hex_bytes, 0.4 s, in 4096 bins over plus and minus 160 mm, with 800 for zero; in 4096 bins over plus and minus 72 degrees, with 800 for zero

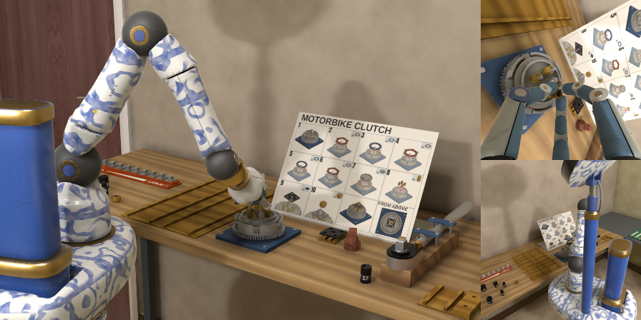R 48 584 1640, 35 59 73, 91 -38 -14, 12, tips 0 -15 146, 10 6 145, -14 8 147. Base. Camera 693, 0 28 96, 100 0 0

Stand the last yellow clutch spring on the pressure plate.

74D7A5898800800800FFF8007E680C8008008007E9823809800800800
